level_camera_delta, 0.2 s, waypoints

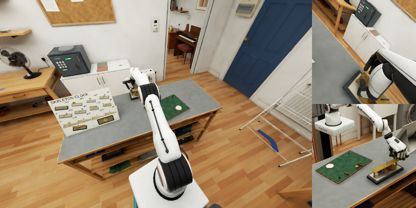R -272 698 881, 0 100 0, -63 0 78, 19, tips 22 36 156, 25 91 156, 9 62 105, -14 57 94, -31 55 84. Camera 783, 0 72 70, 100 0 0

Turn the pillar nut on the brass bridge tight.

R483499496500500500492t505509498i500499500m500500500r500500499l500500500
